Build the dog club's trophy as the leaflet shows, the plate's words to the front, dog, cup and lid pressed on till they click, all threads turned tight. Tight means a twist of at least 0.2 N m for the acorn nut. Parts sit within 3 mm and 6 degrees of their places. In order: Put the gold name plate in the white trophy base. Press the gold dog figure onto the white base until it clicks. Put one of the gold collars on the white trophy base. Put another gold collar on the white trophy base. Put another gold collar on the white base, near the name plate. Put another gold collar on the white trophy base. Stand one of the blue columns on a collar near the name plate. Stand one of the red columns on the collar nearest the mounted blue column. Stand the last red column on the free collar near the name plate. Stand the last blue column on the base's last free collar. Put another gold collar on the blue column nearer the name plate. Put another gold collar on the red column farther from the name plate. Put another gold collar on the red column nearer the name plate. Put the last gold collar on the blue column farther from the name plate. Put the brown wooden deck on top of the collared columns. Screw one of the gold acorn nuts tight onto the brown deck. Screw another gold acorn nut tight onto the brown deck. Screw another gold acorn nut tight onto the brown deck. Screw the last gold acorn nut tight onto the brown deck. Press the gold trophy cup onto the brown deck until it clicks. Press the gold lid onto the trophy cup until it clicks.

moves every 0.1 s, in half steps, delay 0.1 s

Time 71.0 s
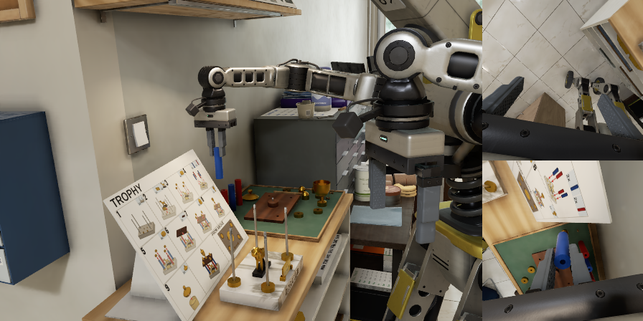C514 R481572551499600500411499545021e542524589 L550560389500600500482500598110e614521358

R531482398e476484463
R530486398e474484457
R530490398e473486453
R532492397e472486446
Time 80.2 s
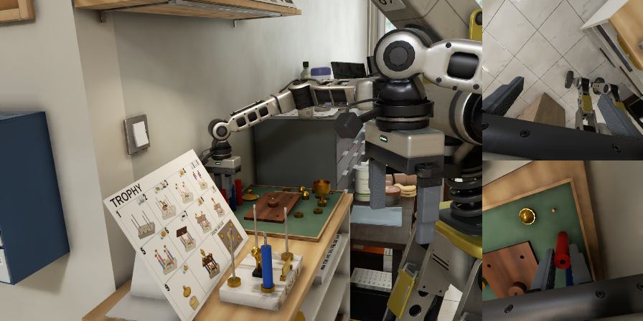C514 R481615582500600500411500545021e548539597 L550560389500600500482500598110e614521358

R500496500500500500492
R500480500
R500456500
R500428500
R501410496e510464506
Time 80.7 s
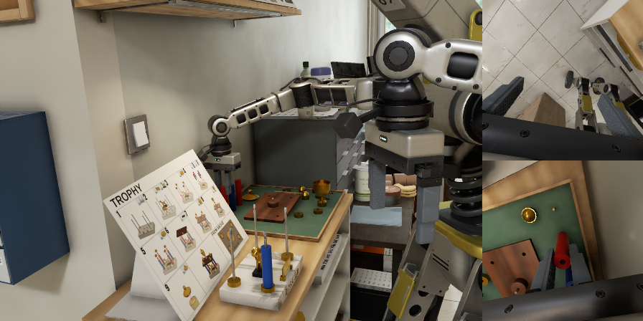C514 R481610582500600500411500545021e549537597 L550560389500600500482500598110e614521358

R507412481e510464506
R517426464
R526450439
R534468419
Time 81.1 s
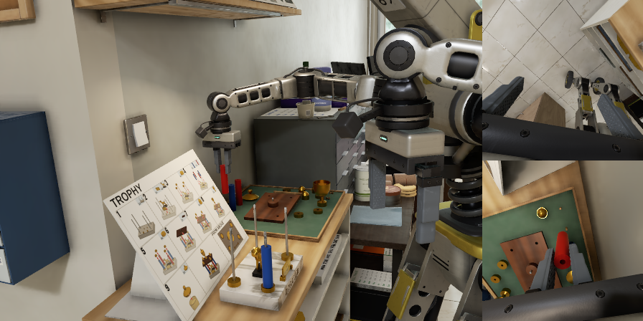C514 R483592578500600500411500545021e551531599 L550560389500600500482500598110e614521358

R535478406
R530480402500500500500
R524482400
R519482398e468480468
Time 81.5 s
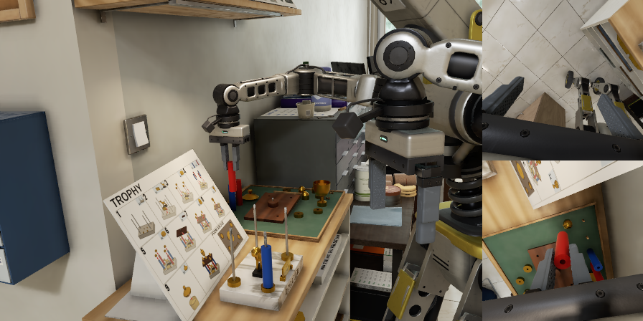C514 R489586559499600500411499545021e550529598 L550560389500600500482500598110e614521358

R511482395
R504480396
R500482397
R498482396
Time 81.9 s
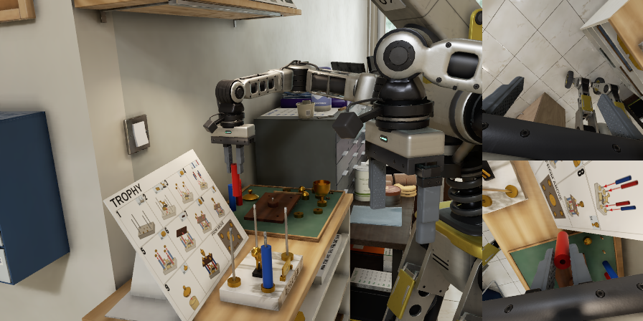C514 R492582536499600501411499545021e541525589 L550560389500600500482500598110e614521358

R496482395e459482430
R496482395e462478423
R495480397
R495480397
